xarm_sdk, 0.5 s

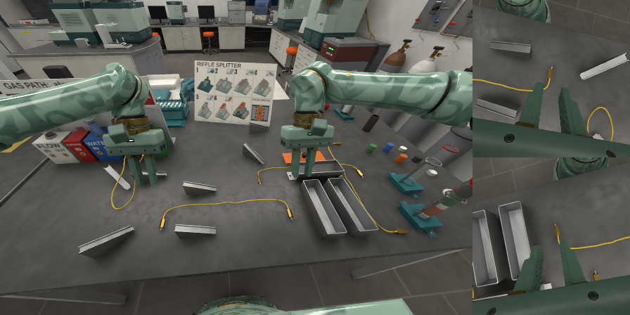R 391 -203 169, -42 -1 -91, 0 100 -1, 24. L 394 195 175, -42 0 -91, 0 100 0, 22. Base. Camera 140 -8 494, 70 -6 -71, -8 -100 0
right.set_servo_cartesian([390.7, -203.4, 169.2, -179.5, -25.0, 179.6])
right.set_gripper_position(184)
left.set_servo_cartesian([394.3, 195.3, 174.7, 179.8, -25.0, 179.9])
left.set_gripper_position(169)
base.move(0.0, 0.0, 0.0)

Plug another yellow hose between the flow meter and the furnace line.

right.set_servo_cartesian([391.0, -202.2, 169.2, -179.4, -25.1, 179.6])
left.set_servo_cartesian([394.7, 196.5, 174.3, 179.9, -25.1, 179.9])
base.move(0.0, -8.5, 0.0)
